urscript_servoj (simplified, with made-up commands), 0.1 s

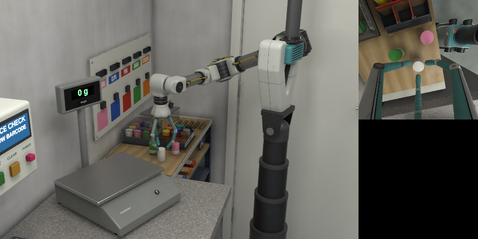R joints 65 6 -87 96 65 -92 -63, 479 143 80, 0 0 -100, -88 47 0, 44, tips 0 -29 199, 24 14 199, -25 14 199. Torso joints 504. Base. Camera -602 1605 878, 52 -78 -35, -83 -56 0
servoj([1.1340, 0.1014, -1.5254, 1.6669, 1.1327, -1.6123, -1.1058])
rq_move(191)
set_thumb([0.000, -0.029, 0.199])
set_index([0.024, 0.014, 0.199])
set_middle([-0.025, 0.014, 0.199])
set_torso([0.504])
set_base([0.000, 0.000, 0.0000])

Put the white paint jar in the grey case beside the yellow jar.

servoj([1.1168, 0.0974, -1.5411, 1.6456, 1.1139, -1.5893, -1.1153])
rq_move(188)
set_thumb([0.000, -0.030, 0.200])
set_index([0.025, 0.015, 0.200])
set_middle([-0.026, 0.015, 0.200])
